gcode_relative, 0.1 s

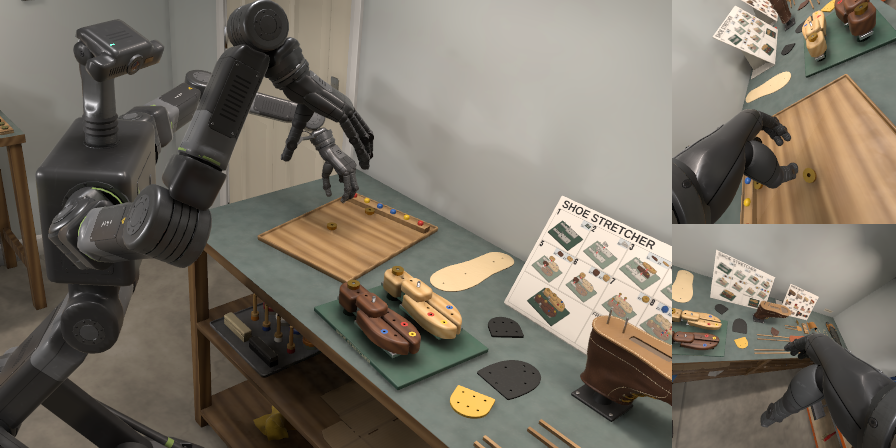R 422 -305 579, 0 0 -100, 100 0 0, 96, tips 15 -12 123, 21 106 124, 4 106 125, -13 107 122, -28 104 102. L 504 478 130, -1 0 -100, -83 56 0, 35, tips 15 -22 124, 24 -72 126, 7 -72 125, -10 -40 66, -21 -39 60. Base. Camera 364 -1353 1022, 7 88 -47, 100 -5 6

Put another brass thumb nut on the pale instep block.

T2 G91 G1 X-0.1 Y10.9 Z-16.1 A0.0 B-0.2 C0.5 S35.6
